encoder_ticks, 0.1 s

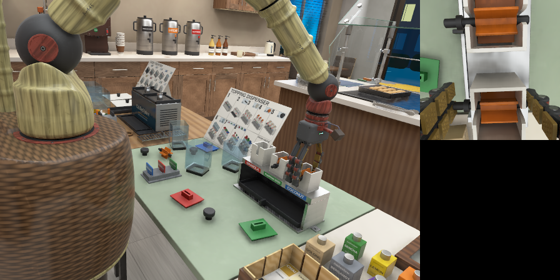R joints 30 41 29 67 0 43 -111, 626 -347 913, 0 0 -100, 99 -17 0, 92. Torso joints 332. Base. Camera -195 -728 1337, 67 65 -36, 72 -69 8
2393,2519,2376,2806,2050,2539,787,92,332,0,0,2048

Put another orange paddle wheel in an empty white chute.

2393,2518,2377,2807,2051,2536,785,112,332,0,0,2048
